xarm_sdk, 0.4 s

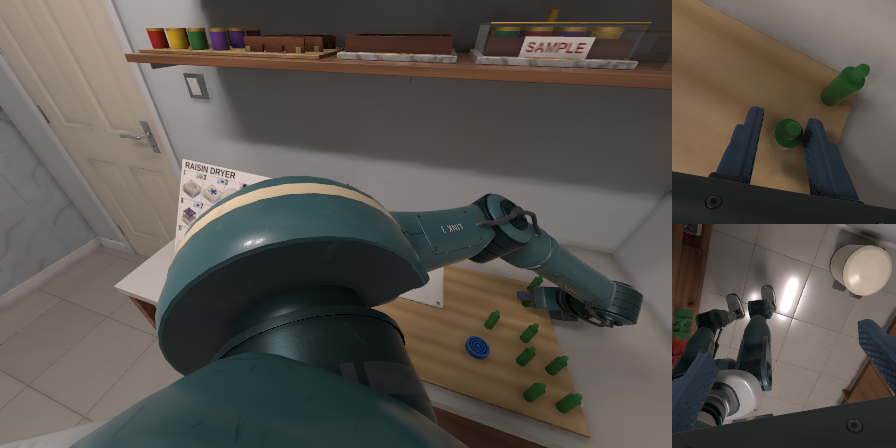R 284 -305 478, 0 0 -100, 0 -100 0, 110. L 622 364 41, 18 61 -77, 96 -28 0, 33. Base. Head 77 38. Camera 49 84 589, 18 77 -62, 97 -22 0
right.set_servo_cartesian([284.4, -304.5, 477.8, -180.0, 0.0, -0.1])
right.set_gripper_position(850)
left.set_servo_cartesian([622.3, 364.3, 41.5, 179.9, -39.5, 73.7])
left.set_gripper_position(251)
base.move(0.0, 0.0, 0.0)
head.move(77.1, 38.0)

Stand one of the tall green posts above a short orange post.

left.set_servo_cartesian([622.5, 364.5, 40.6, 179.8, -39.5, 73.7])
left.set_gripper_position(0)
base.move(-0.1, 0.1, 0.0)
head.move(77.0, 38.0)
